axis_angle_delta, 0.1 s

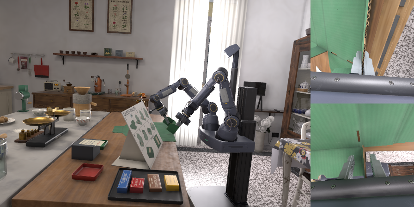R 463 -102 51, -53 4 -84, -7 -100 0, 34. L 439 65 34, 56 -4 -83, -82 5 -57, 2. Base. Camera 866 1660 463, -16 -98 -15, -99 15 6

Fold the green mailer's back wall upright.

right position: 3.1 -0.3 -0.1; rotation: -0.06 -1.00 0.00 7.1
left position: 0.0 0.0 -0.1; rotation: -0.05 0.89 0.45 0.4; gripper: 0.0
base: 0.0 0.0 0.0
